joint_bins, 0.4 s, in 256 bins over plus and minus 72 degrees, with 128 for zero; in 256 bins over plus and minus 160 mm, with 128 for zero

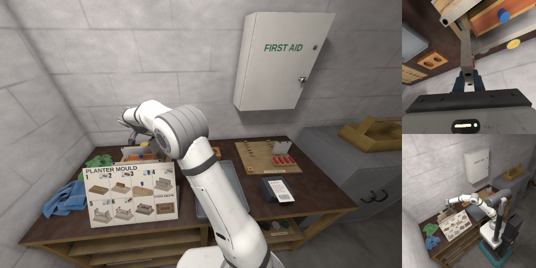R joints -40 34 78 -37 59 -97, 637 342 247, 50 -25 -83, 43 90 -1, 19. Torso joints 477. Base. Head -5 36. Camera 12 143 704, 81 -7 -59, -9 -100 0

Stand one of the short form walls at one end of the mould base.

118 140 106 133 132 115 0 128 128 128 128 128 128
